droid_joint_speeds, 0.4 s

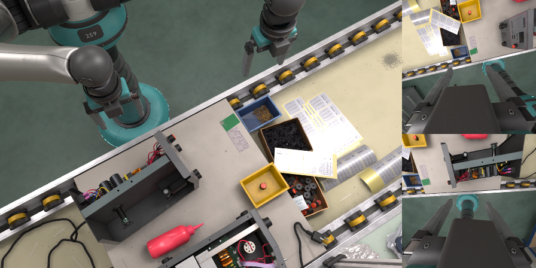R joints 127 11 -101 75 -55 97 -118, 400 15 459, 0 0 -100, 0 -100 0, 80. L joints -28 135 34 68 127 -101 6, 405 369 490, 0 0 -100, 0 -100 0, 80. Torso joints 243. Camera 748 79 1179, -32 12 -94, 36 93 0

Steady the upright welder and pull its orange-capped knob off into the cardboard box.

[-0.02, 0.01, -0.01, 0.04, -0.01, -0.03, 0.02, 0.00, 0.00, -0.02, 0.00, 0.03, -0.01, 0.03, 0.01, 0.00, -0.089]
